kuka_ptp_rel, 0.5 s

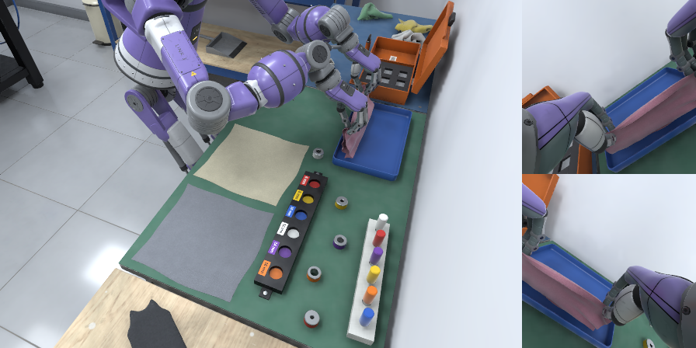R joints 80 36 -65 106 25 -78 63, 569 -95 105, 10 1 -99, 99 0 10, 0, tips 15 43 123, 20 56 125, 4 56 124, -12 52 122. L joints 58 20 -36 107 10 -86 39, 565 94 100, 11 0 -99, -99 0 -11, 2, tips 16 -41 122, 21 -57 125, 4 -57 124, -12 -53 122. Torso joints 437. Base. Camera 649 -899 731, -27 63 -73, 92 39 0

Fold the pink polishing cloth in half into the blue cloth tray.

R: PTP_REL {A1 -0.78, A2 -1.00, A3 -0.37, A4 -3.00, A5 -1.05, A6 2.35, A7 -0.51}
L: PTP_REL {A1 0.15, A2 -0.55, A3 -0.08, A4 -3.25, A5 0.07, A6 2.50, A7 -0.45}
L: GRIP(0.0)
